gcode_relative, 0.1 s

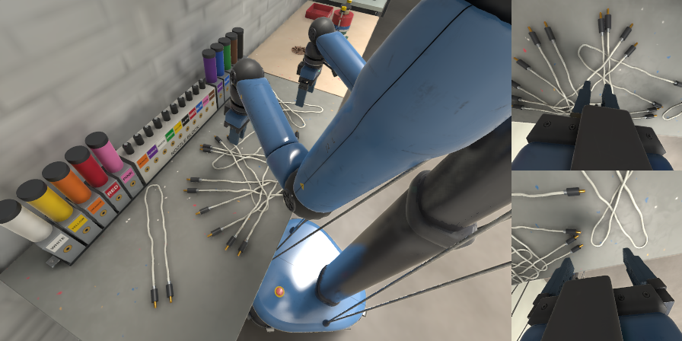R 310 -344 980, 0 0 -100, 0 -100 0, 94. L 417 -32 974, 14 0 -99, 0 -100 0, 24. Base. Camera 138 422 1507, 25 -55 -80, -88 -47 5

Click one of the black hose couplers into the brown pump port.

T2 G91 G1 X0.6 Y-0.6 Z-0.1 A0.1 B0.1 C0.0 S24.3
M100 (base) 9.6 -9.6 0.0
